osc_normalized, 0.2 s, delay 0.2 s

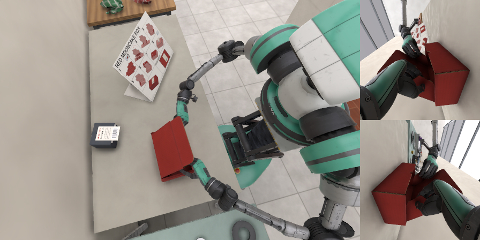R 513 -94 894, 80 36 -48, -28 93 23, 0, tips 16 42 122, 20 56 125, 4 54 124, -12 53 121, -27 55 109. L 508 97 894, 84 -30 -46, 22 95 -23, 12, tips 14 -35 123, 20 -62 125, 4 -61 124, -12 -62 121, -27 -64 109. Base. Camera 518 201 1639, -7 -40 -91, -97 23 -3

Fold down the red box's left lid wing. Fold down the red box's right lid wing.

[0.000, 0.000, 0.000, 0.000, 0.000, 0.000, 0.99, 0.000, 0.000, 0.000, 0.000, -0.007, -0.002, 0.000, 0.000, 0.000, 0.000, -0.006, 0.000, 0.000, 0.000, 0.000, -0.161, 0.057, 0.080, 0.019, -0.006, -0.013, 0.51, 0.001, 0.025, 0.008, 0.006, -0.004, 0.000, 0.000, -0.007, 0.000, 0.000, 0.000, 0.000, 0.000, 0.000, 0.000, 0.000, 0.000, 0.000]
